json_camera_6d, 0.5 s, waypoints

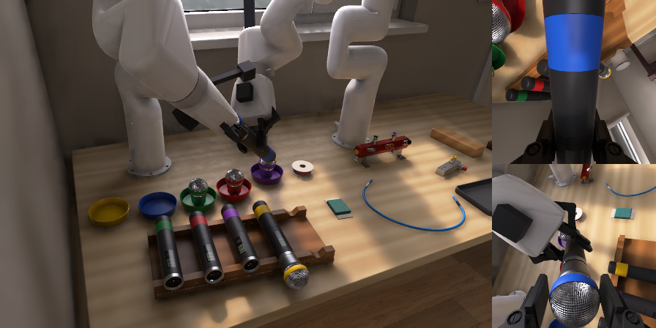R -34 -83 763, 42 29 86, 51 71 -48, 57. L 13 -53 859, -2 96 -29, 91 -10 -40, 34. Camera 585, 4 -85 -52
{"right": {"position": [-0.034, -0.083, 0.763], "rotation": [0.750, -0.644, -0.150, 0.513, 0.709, -0.484], "gripper": 0.057}, "left": {"position": [0.013, -0.053, 0.859], "rotation": [0.413, 0.269, 0.870, 0.910, -0.099, -0.402], "gripper": 0.034}}

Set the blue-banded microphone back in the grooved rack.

{"right": {"position": [-0.034, -0.084, 0.763], "rotation": [0.735, 0.448, -0.510, -0.530, 0.848, -0.019], "gripper": 0.057}, "left": {"position": [0.013, -0.054, 0.859], "rotation": [0.417, 0.268, 0.868, 0.908, -0.097, -0.407], "gripper": 0.000}}
